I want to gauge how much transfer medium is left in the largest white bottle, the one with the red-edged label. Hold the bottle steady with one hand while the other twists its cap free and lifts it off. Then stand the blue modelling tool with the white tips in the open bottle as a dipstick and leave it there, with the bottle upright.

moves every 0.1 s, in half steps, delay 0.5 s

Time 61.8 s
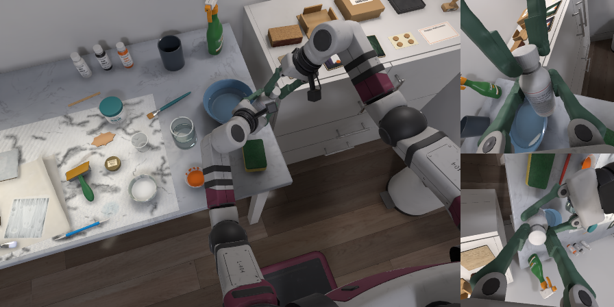C566 R530670372457590501410457488028e591638328 L527682376548541577570534438039e500674275

hold
R504490498
R508482499 L500498497
R510478497 L492498484501502496500
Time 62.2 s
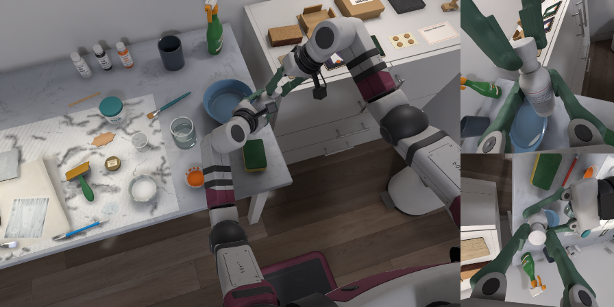C566 R531668372457590501411459479028e592637328 L527682376548541577570534438039e500674275

R510478497 L481496470500504490500
R507484498 L464494449501506483500
R503492500 L451492433500506477500
R502500494499504502500 L437492428500504477500
R504508488493510502500 L430494430499502479500
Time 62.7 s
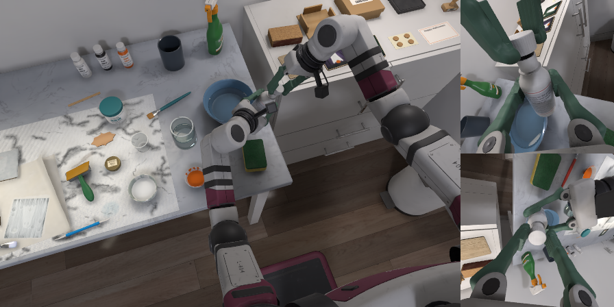C566 R532666372457590501411459479028e592637329 L527682375548541577570534438039e500674275

R506520479488518503500 L425496433498498480500
R507528472483524502500 L420496440496496482500
R508532468482526501500 L415496446497492485500
R506532467480528502500 L412496451496490486500
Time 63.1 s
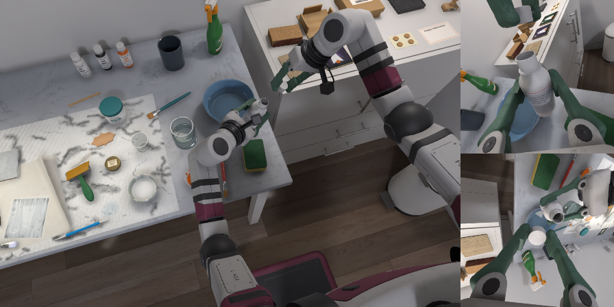C566 R534663372457590501411458480028e594637329 L518681363557534575572524435039e491679263

R504532465479528501500 L409496454496488486500
R506532467478526498500 L407498457497486488500
R506532467478526498500 L404498460497486490500
R505532468478528498500 L404498463499484492500
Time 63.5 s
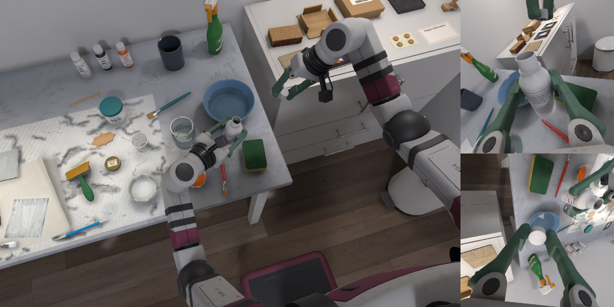C566 R535667368456590500410456494028e595643328 L503680350560528575575513435039e482679252

R505534468480528497500 L403496465502482494500
R506534467480528497500 L403496465505482494500
R508534468480528497500 L402498463507480495500
R506534469480528497500 L403500462507478498500
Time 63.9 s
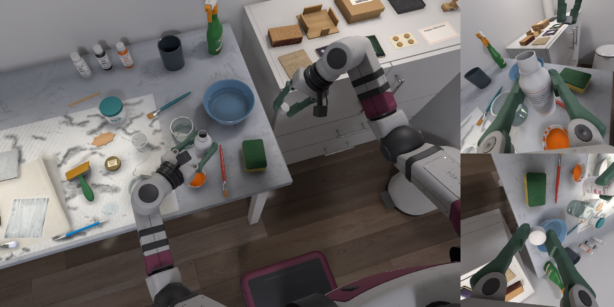C566 R536674360455589495412457521028e597652324 L483679340556525579581503442039e471676241

R505536468481528495500 L404506460508476499500
R503538467481526495500 L405512459510474500500
R503540464481526495500 L409524454507472501500
R503542464481528492500 L417538453504470501500
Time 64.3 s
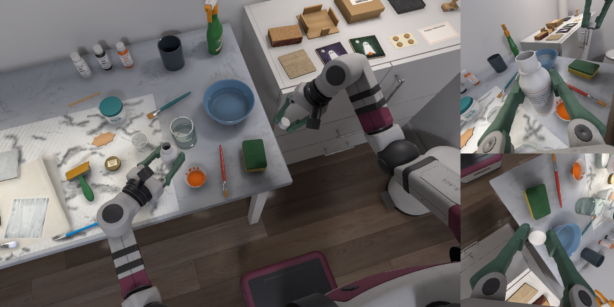C566 R537681353455589491419464546028e598660319 L462678331547521585587499452039e464670232

R501544463482528491500 L432552454499468502500
R498546460482526491500 L449562458494470501500
R497548459482522491500 L471564469494478501500
R496548463485520490500 L485558483496486499500
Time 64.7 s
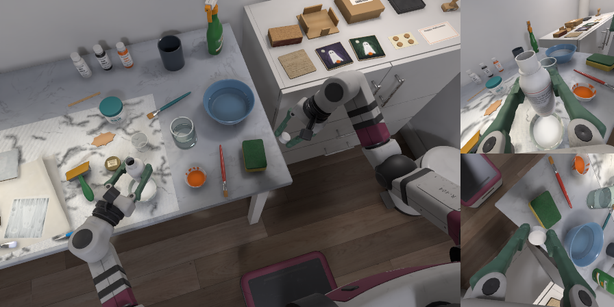C566 R538691345456589487432476569028e599669311 L438680321530514594595501469039e461667223

R496546476489514494500 L494544495497492498500
R497542488494506498500 L498530499
R501534496 L500516500
R501524498500500500500 L501508498
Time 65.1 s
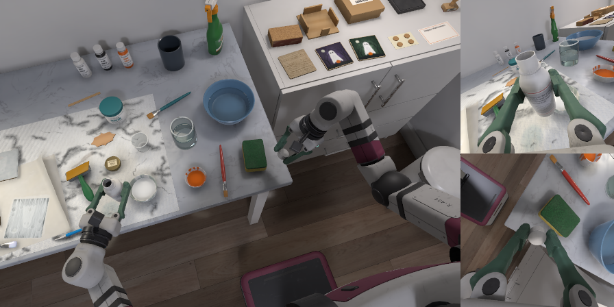C566 R538701336458589483447491584028e597675303 L425692311509516598600501490039e465670219

R501514498 L501502498499500502500
R500508500
L500500500
hold
